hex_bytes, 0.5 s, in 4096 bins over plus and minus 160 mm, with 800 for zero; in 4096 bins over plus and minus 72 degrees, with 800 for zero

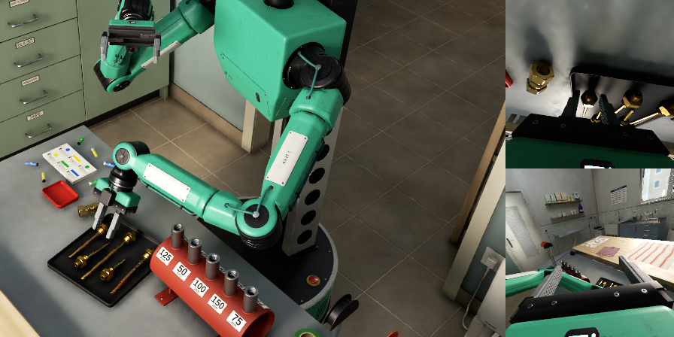R -210 909 1428, 7 7 -100, -100 1 -7, 110. L -260 1306 1238, -30 86 -40, 80 0 -59, 38. Camera 1326, 6 65 76, 100 -9 0

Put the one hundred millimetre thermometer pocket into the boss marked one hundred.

8008008008008008000007FD7FF802800800800FFF
